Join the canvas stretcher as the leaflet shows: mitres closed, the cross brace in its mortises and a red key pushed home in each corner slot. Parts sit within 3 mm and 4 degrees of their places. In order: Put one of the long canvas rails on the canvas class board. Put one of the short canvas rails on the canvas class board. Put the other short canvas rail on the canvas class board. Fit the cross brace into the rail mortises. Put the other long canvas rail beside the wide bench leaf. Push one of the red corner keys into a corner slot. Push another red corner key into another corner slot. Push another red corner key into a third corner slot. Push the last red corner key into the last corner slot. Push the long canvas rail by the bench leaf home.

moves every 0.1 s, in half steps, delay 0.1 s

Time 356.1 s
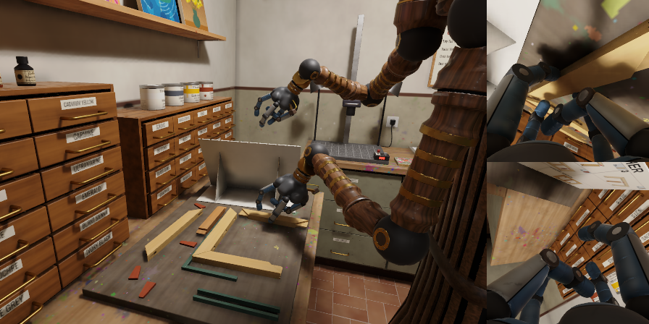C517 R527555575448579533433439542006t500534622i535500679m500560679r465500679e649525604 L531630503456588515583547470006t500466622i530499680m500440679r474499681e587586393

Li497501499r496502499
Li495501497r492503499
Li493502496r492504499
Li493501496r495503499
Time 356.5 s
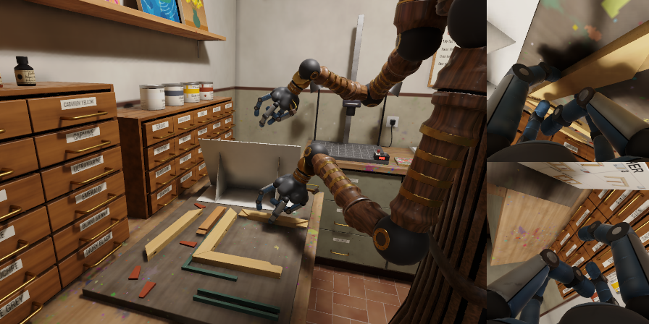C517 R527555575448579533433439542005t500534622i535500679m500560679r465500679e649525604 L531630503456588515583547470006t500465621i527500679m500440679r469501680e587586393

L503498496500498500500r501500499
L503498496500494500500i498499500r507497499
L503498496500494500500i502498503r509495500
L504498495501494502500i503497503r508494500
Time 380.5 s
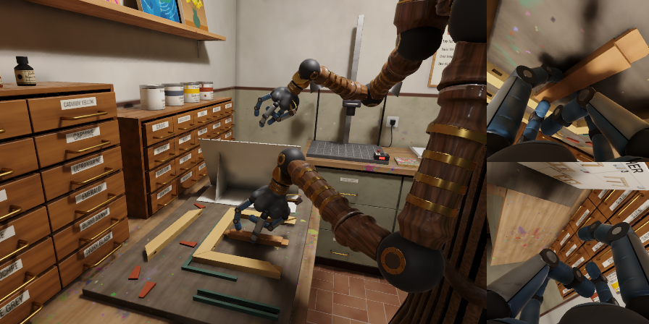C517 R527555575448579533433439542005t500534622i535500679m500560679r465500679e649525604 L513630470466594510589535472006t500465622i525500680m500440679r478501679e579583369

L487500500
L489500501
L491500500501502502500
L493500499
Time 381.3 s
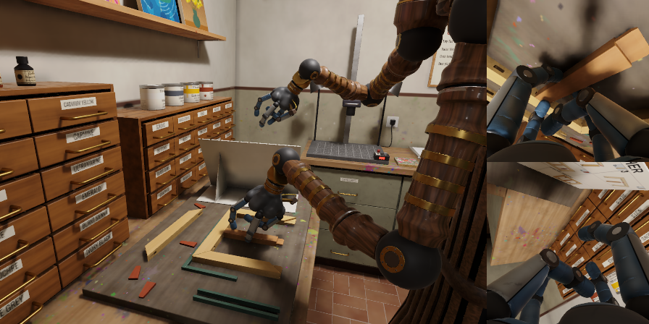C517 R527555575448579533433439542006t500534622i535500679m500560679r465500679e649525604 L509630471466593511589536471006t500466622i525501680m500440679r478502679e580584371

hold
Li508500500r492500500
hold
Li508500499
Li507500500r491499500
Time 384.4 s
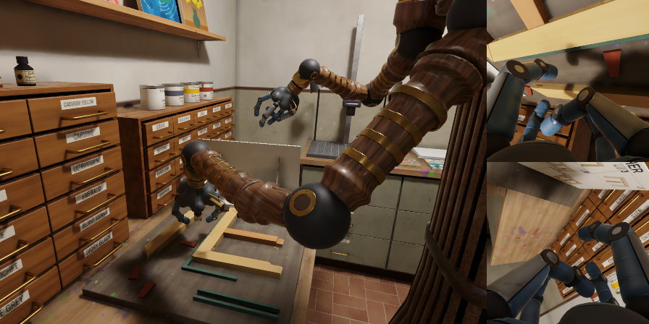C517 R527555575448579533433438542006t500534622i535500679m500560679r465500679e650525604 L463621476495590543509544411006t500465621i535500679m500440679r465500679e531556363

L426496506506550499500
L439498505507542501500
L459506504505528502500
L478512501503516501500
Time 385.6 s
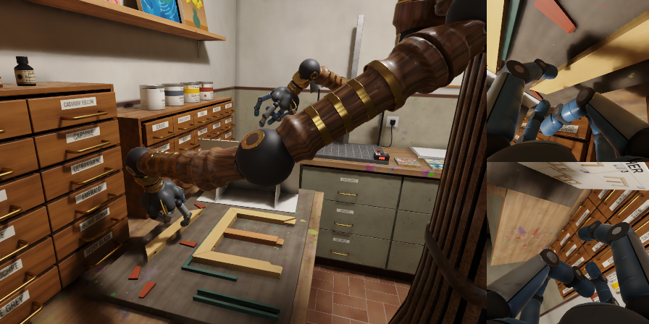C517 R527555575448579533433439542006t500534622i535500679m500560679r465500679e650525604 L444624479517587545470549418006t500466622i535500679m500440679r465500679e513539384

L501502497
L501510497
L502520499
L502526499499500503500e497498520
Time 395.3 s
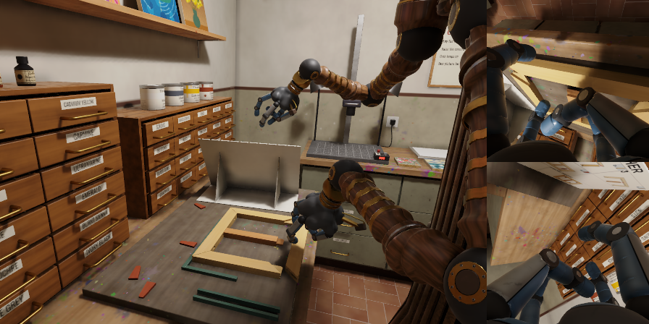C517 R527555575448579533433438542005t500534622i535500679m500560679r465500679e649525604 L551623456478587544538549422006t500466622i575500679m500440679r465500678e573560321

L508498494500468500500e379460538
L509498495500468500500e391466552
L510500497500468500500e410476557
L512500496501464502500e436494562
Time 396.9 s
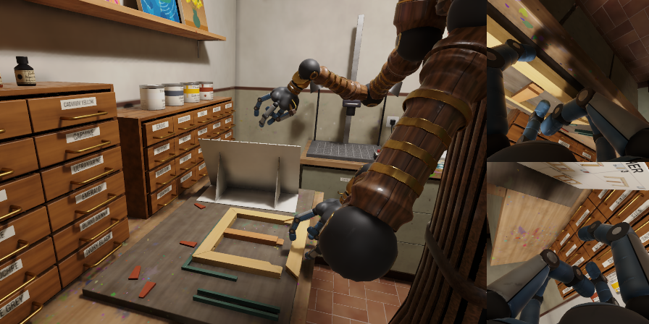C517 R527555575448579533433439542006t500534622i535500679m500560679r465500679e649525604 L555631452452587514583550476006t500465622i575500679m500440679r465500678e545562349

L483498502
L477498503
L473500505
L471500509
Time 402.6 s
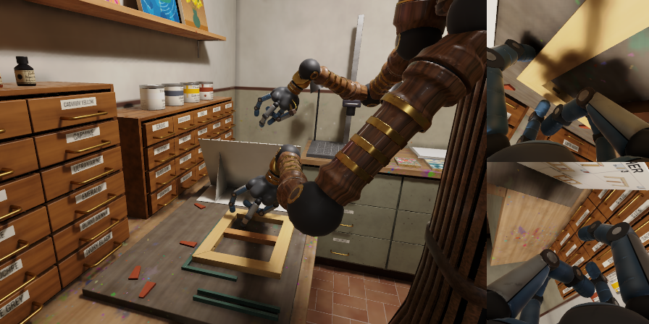C517 R527555575448579533433439542006t500534622i535500679m500560679r465500679e649525604 L507631499455588513584547475006t500465621i575500679m500440679r465500679e538566385

hold
Li499501500
L503498501
L504496507i498501500e492494511
L505490504i499500500
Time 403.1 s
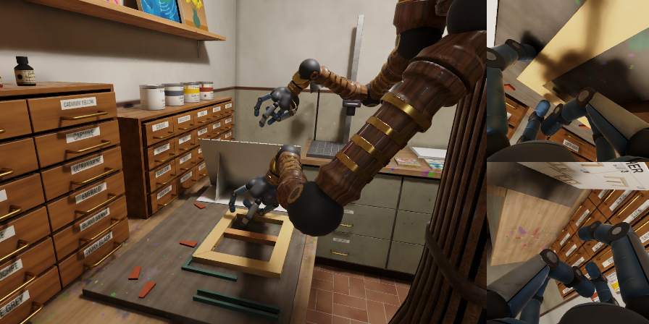C517 R527555575448579533433439542006t500534622i535500679m500560679r465500679e649525604 L507630499455588513584547475006t500466622i575500679m500440679r465500679e538566386

L502480499i500499500
L500468496
L494458492
L481460481i501500500
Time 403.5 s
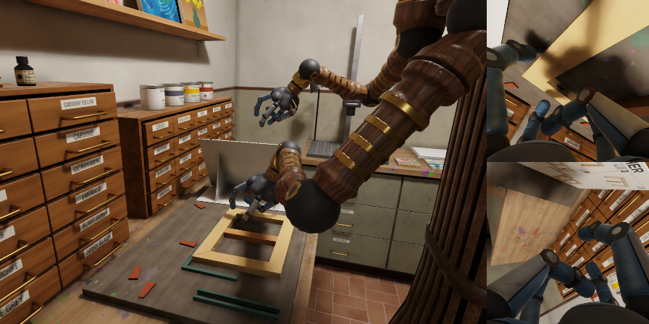C517 R527555575448579533433439542005t500534622i535500679m500560679r465500679e649525604 L507627500455588513584547475006t500465621i574500679m500440679r465500679e537564386

L462470464e479484470
L438484445e478480451
L421496429e485480438
L412498420501498497500e488478431
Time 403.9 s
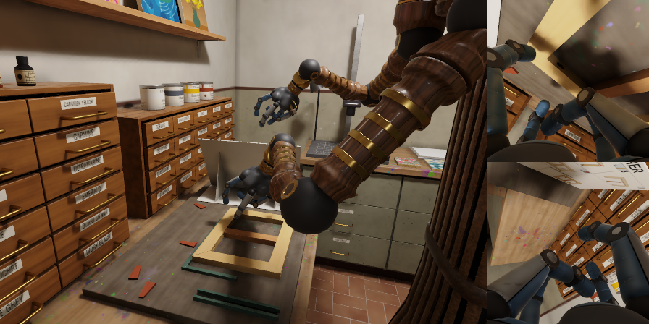C517 R527555575448579533433439542006t500534622i535500679m500560679r465500679e649525604 L499620493454588513584548475006t500465621i575500679m500440679r465500679e533561379

L410498417e489476433
L408498418e489474438
L411498419e489474442
L418498424e491476450
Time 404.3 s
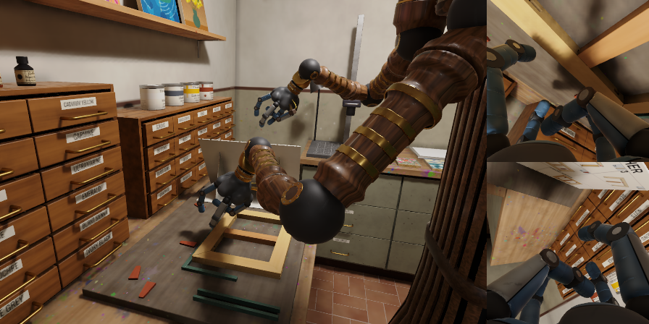C517 R527555575448579533433438542005t500534622i535500679m500560679r465500679e650525604 L479620476455588514585547475006t500465622i575500679m500440679r465500679e531556364

L431500435e494480463
L450504454e497486477
L471510472e499494489
L488514486
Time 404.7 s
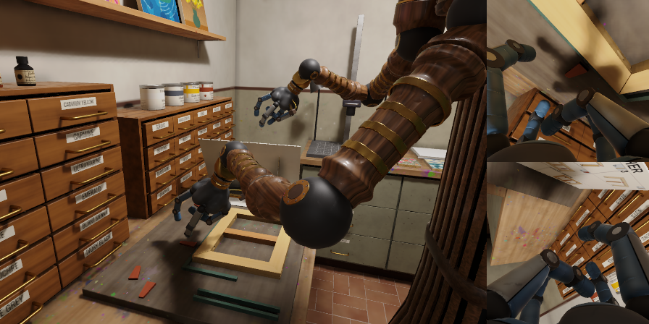C517 R527555575448579533433439542006t500534622i535500679m500560679r465500679e650525604 L463621462456589513585546475006t500465621i575500679m500440679r465500679e530552354

L498512496
L502506499
hold
L503500496
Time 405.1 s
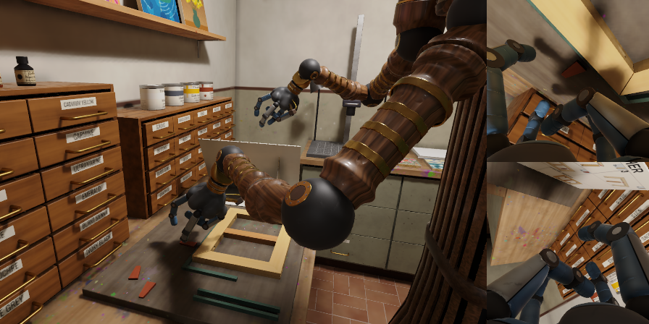C517 R527555575448579533433439542005t500534622i535500679m500560679r465500679e650525604 L462624461455589513585546475006t500466622i575500679m500440679r465500679e531553354

hold
Li485500500m500511500r508500501
Li492500503m500507503
Li493500503m500507502r508500500
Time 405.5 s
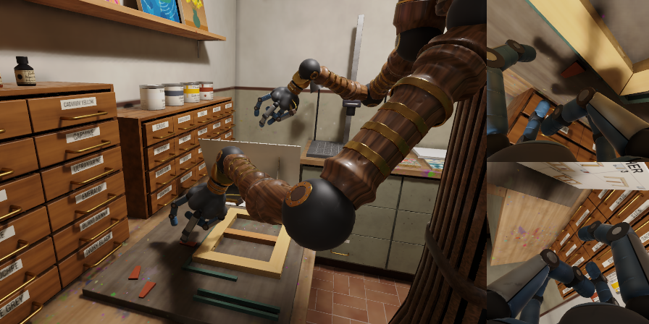C517 R527555575448579533433439542005t500534622i535500679m500560679r465500679e650525604 L462624461455588513585547475004t500465621i572500679m500442679r466500679e531553354

Li493500503m500517496r508500500
Li493500502m500517495r508500499
Li493500502m500517494
Li493500502m500516493
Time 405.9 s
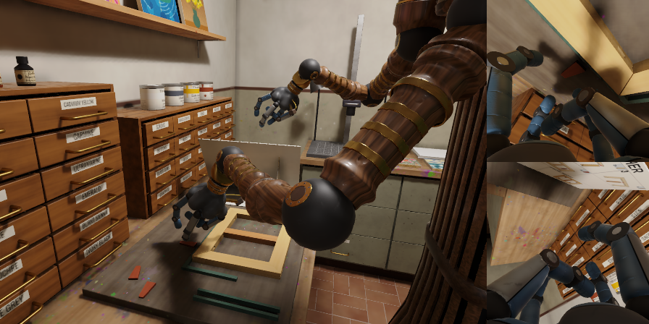C517 R527555575448579533433439542006t500534622i535500679m500560679r465500679e650525604 L462624461455589513585547475000t500466622i561500683m500459677r477500680e531553354

Li491500502m500515494
Li490500500m500513494
Li488500499m500512495
Li487500499m500511495
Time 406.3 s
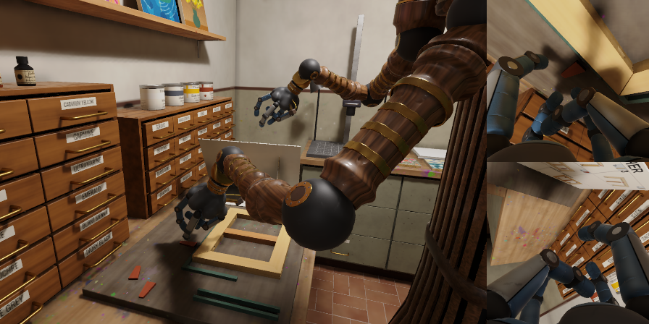C517 R527555575448579533433439542005t500534622i535500679m500560679r465500679e650525604 L462624461455589513585547475000t500465621i552500685m500477670r480500679e531553354

Li488500499m500511496
Li488500498m500511495
Li487500498m500510495
Li488500497m500510494
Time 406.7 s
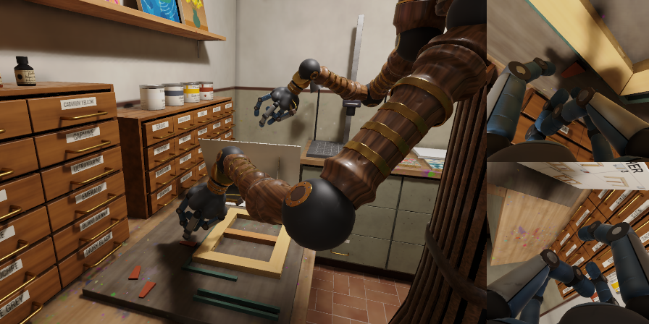C517 R527555575448579533433439542006t500534622i535500679m500560679r465500679e650525604 L462624461455589513585547475000t500466622i538500683m500490665r480500679e531553354

Li488500497m500510494
Li490500497m500510494
Lm500510494
Lm500510494
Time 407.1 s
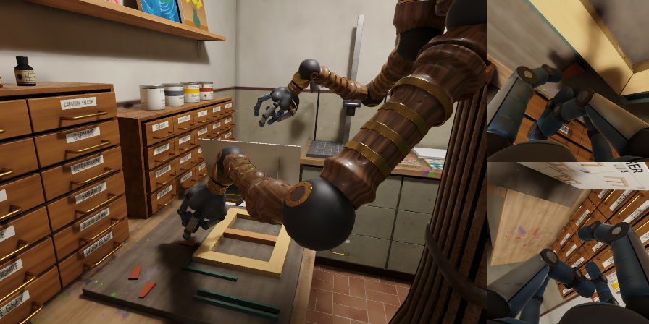C517 R527555575448579533433439542005t500534622i535500679m500560679r465500679e650525604 L462624461455589513585547475000t500466621i523500680m500498660r480500679e531553354

L501502497m500510493
L502506499m500510493
L502516499m500510493
L502522499m500510493
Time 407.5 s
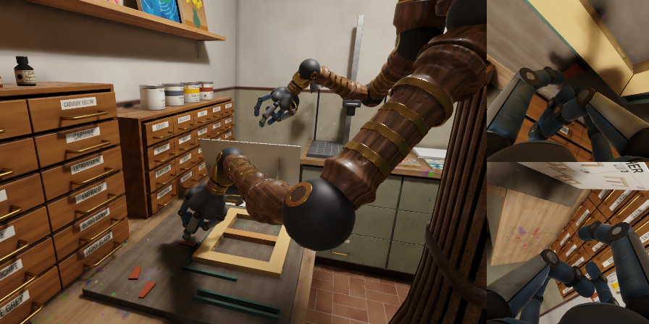C517 R527555575448579533433439542006t500534622i535500679m500560679r465500679e650525604 L462625461455589513585547475000t500466620i520500679m500501659r480500679e531553354

L502524499501500502500m500510493
L504522498t500499501e501504506
L503516496t500499500m500510493
L499508498
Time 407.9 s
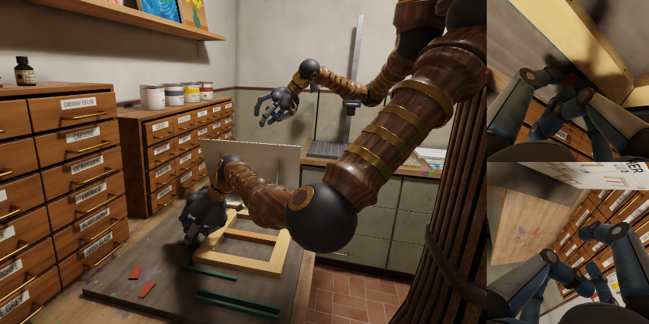C517 R527555575448579533433439542005t500534622i535500679m500560679r465500679e650525604 L462630461455588513585547475000t500467620i520500679m500501659r480500679e532555355

L501506497t500499501m500510493
Lt500498502m500510493
hold
Lr499500501
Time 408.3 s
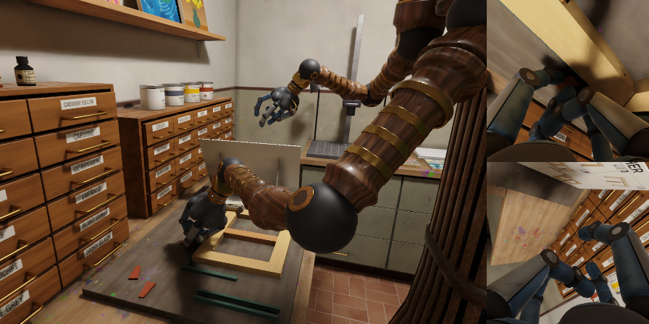C517 R527555575448579533433439542005t500534622i535500679m500560679r465500679e650525604 L462631461455588513585547475000t500467619i520499679m500503658r481500678e533555355

Lt500499503i499502501
Lr499501502
Lt500499501i499503500m500510492
L501500497r498502501
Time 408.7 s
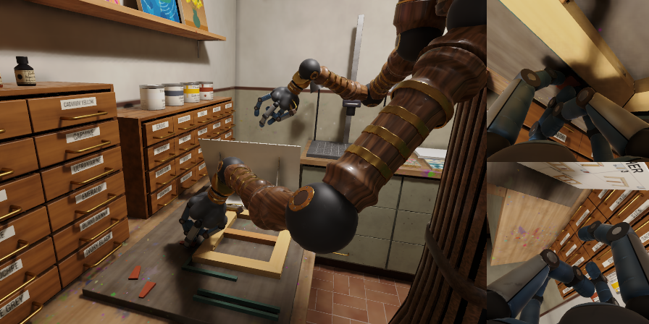C517 R527555575448579533433439542006t500534622i535500679m500560679r465500679e650525604 L462631461455588513585547476000t500467619i519500679m500503658r481500679e533555355

L501498497i500503499
hold
L501496497t500498502i501498500m500510493r500500499
Lt500498503r500499499
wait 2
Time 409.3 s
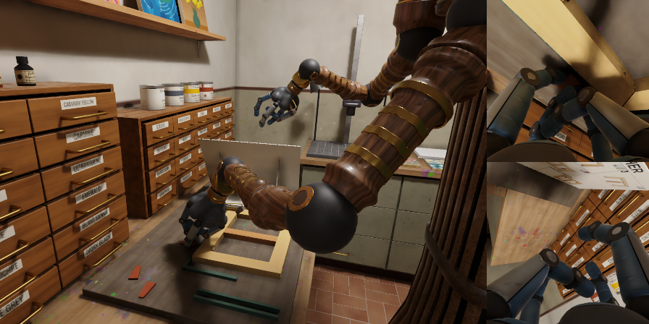C517 R527555575448579533433439542005t500534622i535500679m500560679r465500679e650525604 L462631461455588513585547475000t500467619i519500679m500503658r480500679e532555355

Lt500499503
Lt500499501
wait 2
Lm500510492
Lt500498502
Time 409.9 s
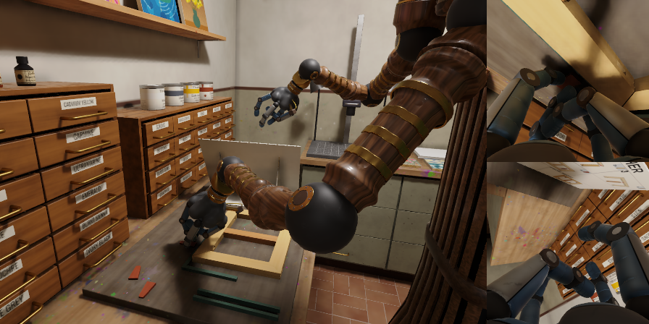C517 R527555575448579533433439542005t500534622i535500679m500560679r465500679e650525604 L462631461455588513585547475000t500467619i519500679m500504658r480500678e532555355

Lt500498503m500510492
hold
Li498500500r502500500
Li484500491r516500492
Lt500499501r516500491
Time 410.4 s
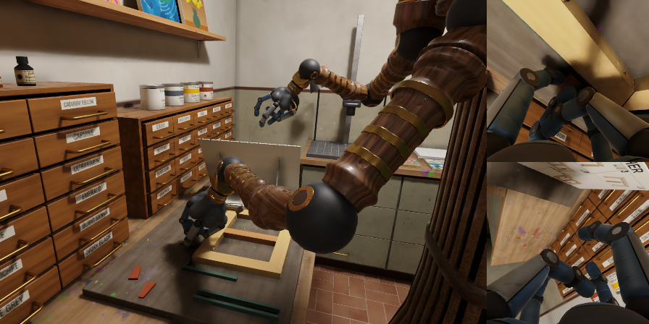C517 R527555575448579533433439542005t500534622i535500679m500560679r465500679e650525604 L462631461455588513585547475000t500467619i519500679m500504657r481500678e532555355

Li484500490r516500490
Li485500490r515501490
hold
Lt500498503
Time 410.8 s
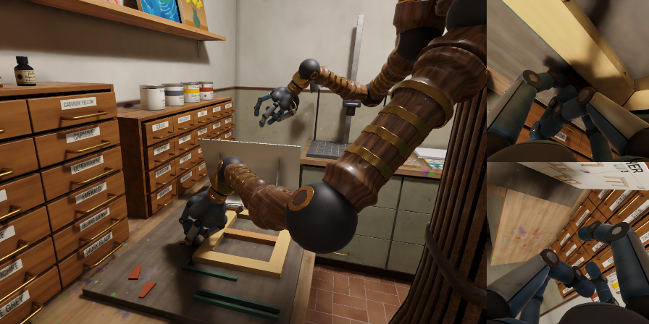C517 R527555575448579533433439542006t500534622i535500679m500560679r465500679e650525604 L462631461455588513585547475000t500468618i513500676m500504657r486500676e532555355

hold
Lr516500490
hold
hold
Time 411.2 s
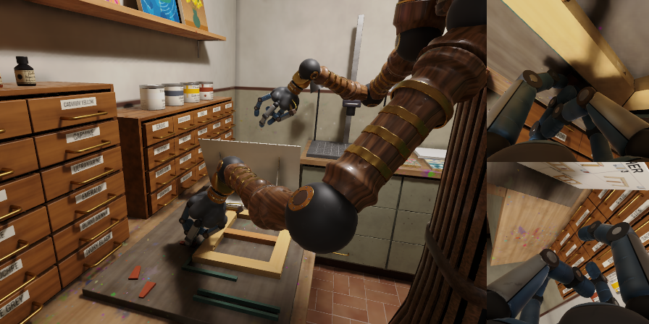C517 R527555575448579533433439542005t500534622i535500679m500560679r465500679e650525604 L462631461455588513585547475000t500467618i513500676m500504657r486500676e532555355

hold
hold
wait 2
L501494497
L501490497
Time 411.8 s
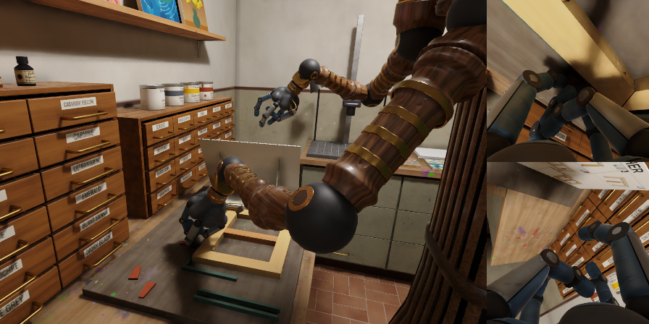C517 R527555575448579533433439542005t500534622i535500679m500560679r465500679e650525604 L462631461455588513585547475000t500467618i513500676m500504657r486500676e532555355

L501488497
L502484499
L502480499
L501476497
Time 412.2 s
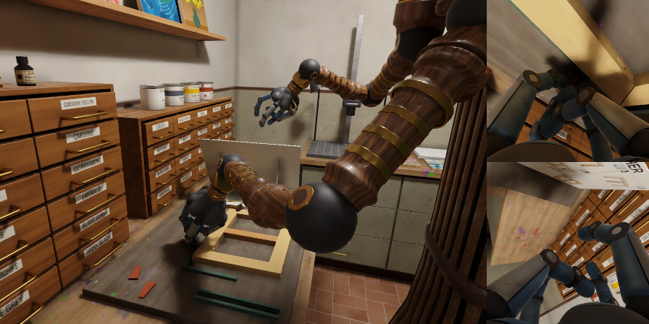C517 R527555575448579533433439542006t500534622i535500679m500560679r465500679e650525604 L462628461455588513585547475000t500467619i513500676m500504657r486500676e532554355

L504472495
L514474492
L529482487e505498484
L552492479e520506473
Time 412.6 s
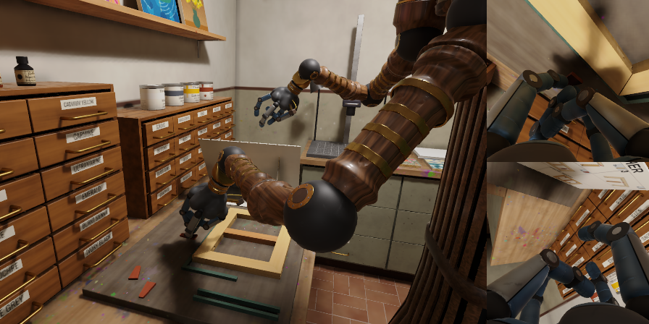C517 R527555575448579533433439542005t500534622i535500679m500560679r465500679e650525604 L463623460455588514585547475000t500467618i513500676m500504657r486500676e532553353

L573496472e533512464
L591498467e543516457
L596500464500502500500e544514456
L581502470e537508464
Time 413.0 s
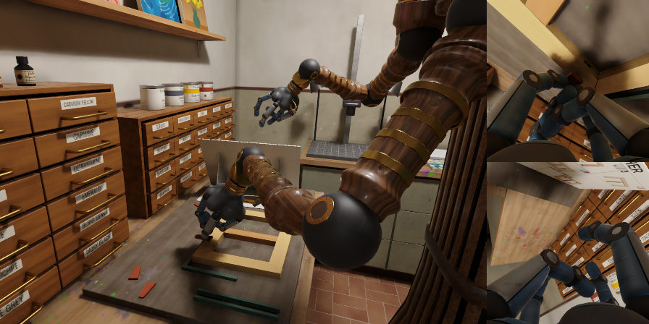C517 R527555575448579533433439542006t500534622i535500679m500560679r465500679e650525604 L477622455454588514584548476000t500467618i513500676m500504657r486500676e539556345

L558504478e526504477
L534512486e515504490
L517520493e506506499
L504526495e504506503
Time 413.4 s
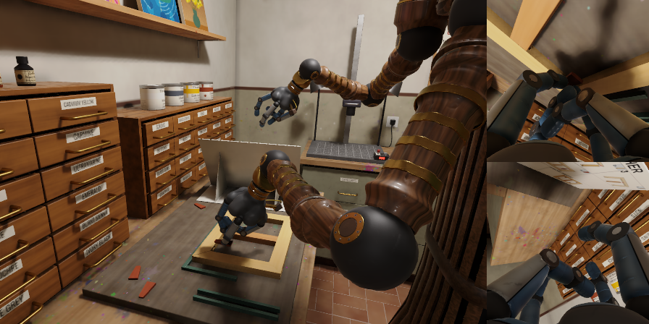C517 R527555575448579533433438542005t500534622i535500679m500560679r465500679e650525604 L491623450454588515584548475000t500467618i513500676m500504657r486500676e546557339

L503526496e503506505
L504520498e502504504
L504512498
L501504497
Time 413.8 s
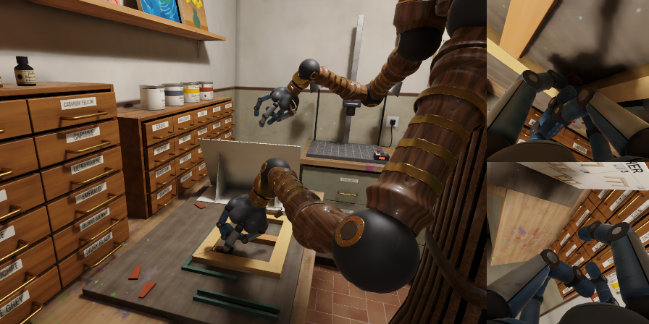C517 R527555575448579533433439542006t500534622i535500679m500560679r465500679e649525604 L491628450455588514584547475000t500467618i513500676m500504657r486500676e547558339

hold
hold
hold
hold
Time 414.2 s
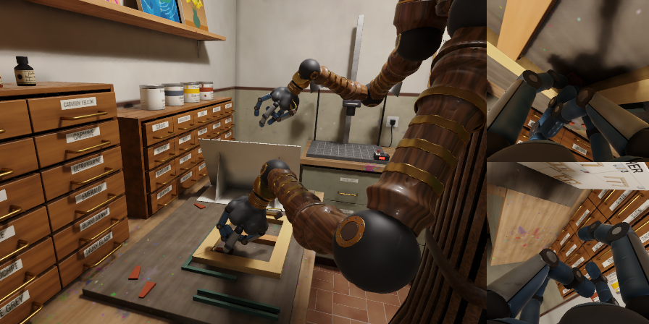C517 R527555575448579533433439542005t500534622i535500679m500560679r465500679e650525604 L491629450455588514584547475000t500467618i513500676m500504657r486500676e547558339

L500498500
L498498501498502501500
L498500501498504501500
hold
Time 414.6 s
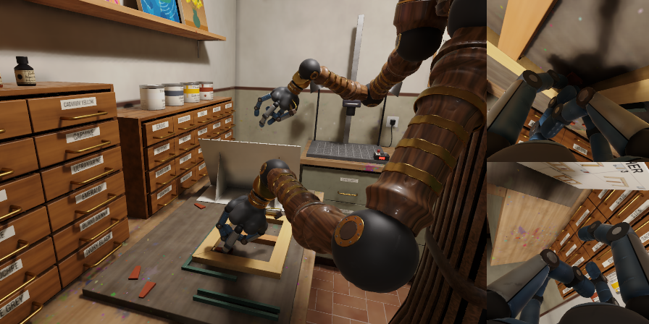C517 R527555575448579533433439542005t500534622i535500679m500560679r465500679e650525604 L491629450455588514584547474000t500467618i513500676m500504657r486500676e546558339

L499498498500502500500
L496498497
L493498499
L491500500
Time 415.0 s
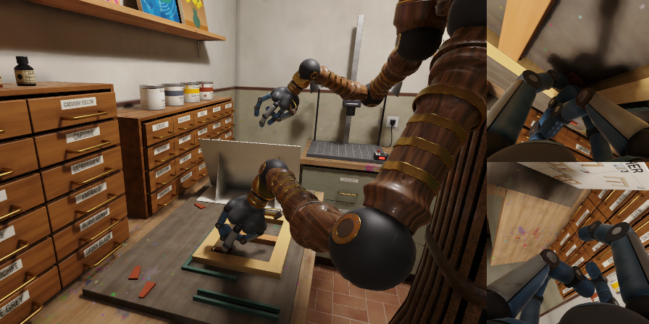C517 R527555575448579533433439542006t500534622i535500679m500560679r465500679e650525604 L490629451455588514584547472000t500467618i513500676m500504657r486500676e546558339

L492500502
L492498502
L491498500
L491498500
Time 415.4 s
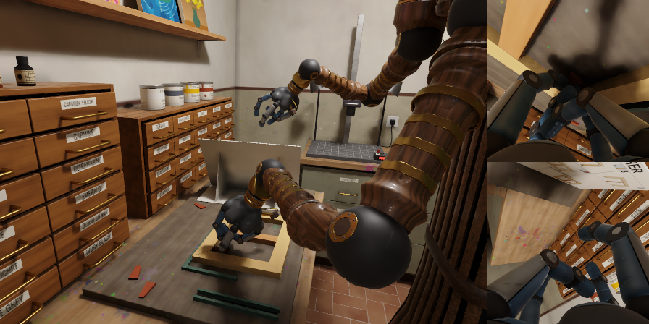C517 R527555575448579533433439542005t500534622i535500679m500560679r465500679e650525604 L488629451455588514584547472000t500467618i513500676m500504657r486500676e545558341

L489498501
L489498501
L491500500
L494500501498500501500
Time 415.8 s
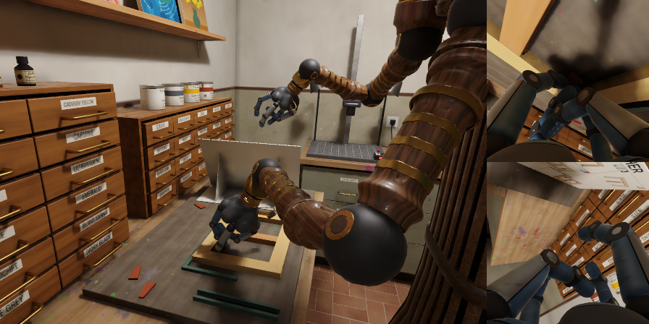C517 R527555575448579533433439542006t500534622i535500679m500560679r465500679e650525604 L486629452455588514584547472000t500467618i513500676m500504657r486500676e544558342

L496498502
L498498501496500502500
L499498498493500504500
hold
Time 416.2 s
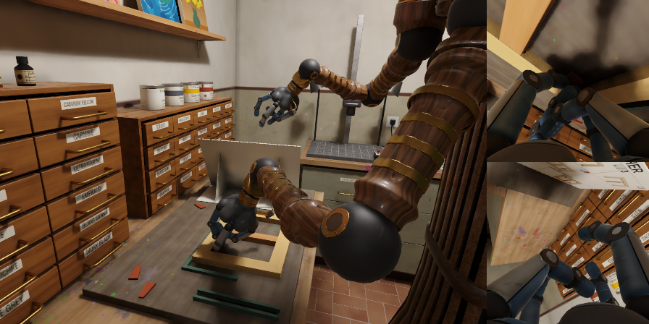C517 R527555575448579533433439542005t500534622i535500679m500560679r465500679e650525604 L484629453454588512583547471000t500467618i513500676m500504657r486501676e543558343

hold
L501498497
hold
Li508500501r497500500
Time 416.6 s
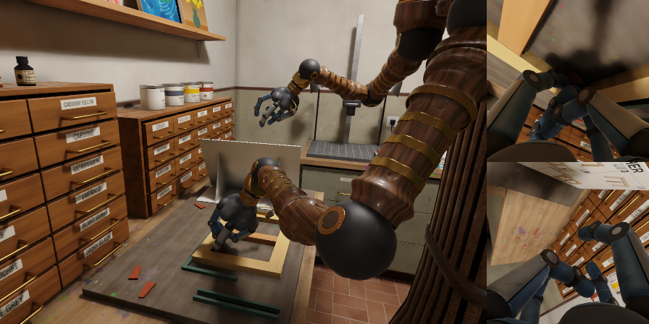C517 R527555575448579533433439542006t500534622i535500679m500560679r465500679e650525604 L484629453453588510583547470000t500467618i513500676m500504657r486501676e542558344

Lt500499502i508500500r494500500
Lr492500500
Li508500501r496500502
Li503500502r503499501
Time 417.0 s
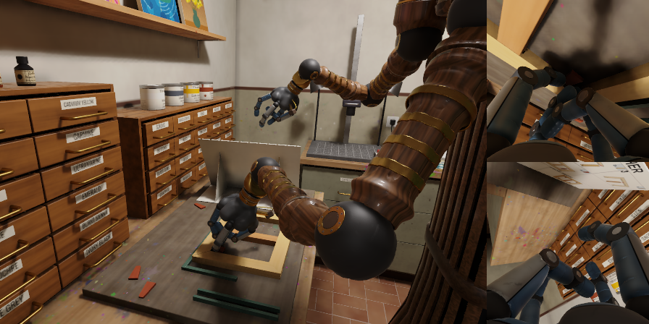C517 R527555575448579533433439542005t500534622i535500679m500560679r465500679e650525604 L484629453453588510583548470000t500467618i519500676m500504657r482501676e542558344

Lt500499503i500500502r507499499
Lt500499504i496500501r505499500
Li497500501r502500501
Lr500500502
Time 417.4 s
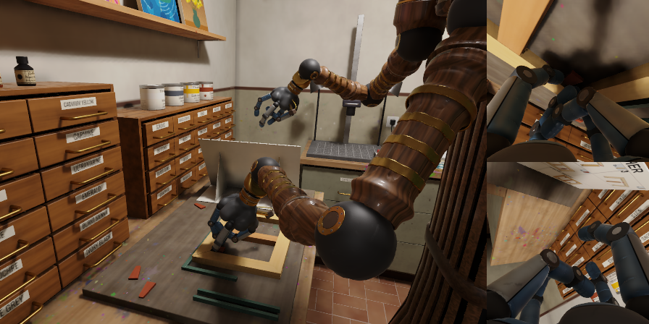C517 R527555575448579533433439542005t500534622i535500679m500560679r465500679e650525604 L484629453453588510583548470000t500467618i522500678m500504657r486500676e542558344

Lr500500502
Lt500499502r500500501
hold
hold
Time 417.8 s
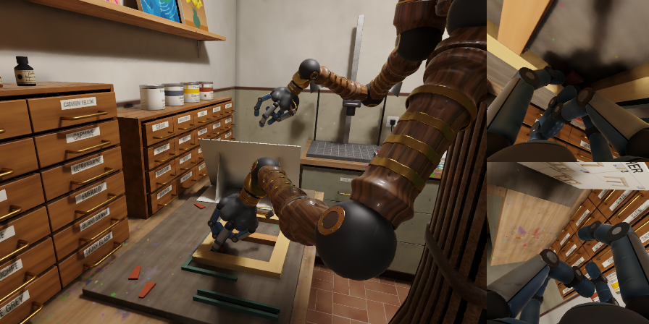C517 R527555575448579533433439542006t500534622i535500679m500560679r465500679e650525604 L484629453453588510583548470000t500467618i520500678m500504657r485500679e542558344

L502492499m500510492
L502482499t500499503
L502468499t500498504
L499458503500502500500e480486501
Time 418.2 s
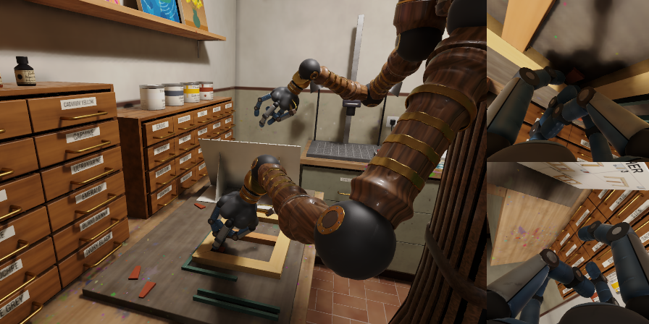C517 R527555575448579533433439542005t500534622i535500679m500560679r465500679e650525604 L484626453453588511583548470000t500467618i520500678m500505656r485500679e542557344

L493460520500504500500e472484515
L486468542502506499500t500499504
L479484570502512499500t500499502m500510493
L472494592502516499500
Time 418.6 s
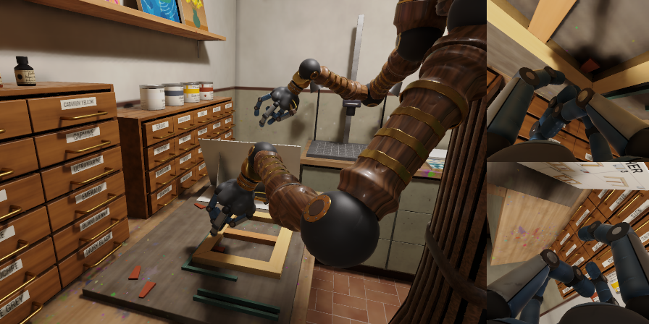C517 R527555575448579533433438542006t500534622i535500679m500560679r465500679e650525604 L482619460454588513582547467000t500467618i520500678m500504657r485500679e537555347

L468496606502518499500e448486585
L467496611503518501500m500510492e446478590
L466498614503520501500t500499503e452476592
L466498614504520500500t500499504e457474593
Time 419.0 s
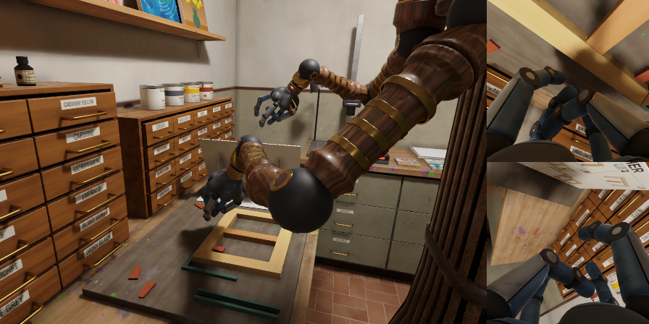C517 R527555575448579533433439542005t500534622i535500679m500560679r465500679e649525604 L474619484457588519577546457000t500467618i520500678m500505657r485500679e526552365

L465496612504520500500e460470594
L464496610504520500500m500510492e465466596
L464496610504520500500e472464599
L466496607504518500500t500499502e479464600
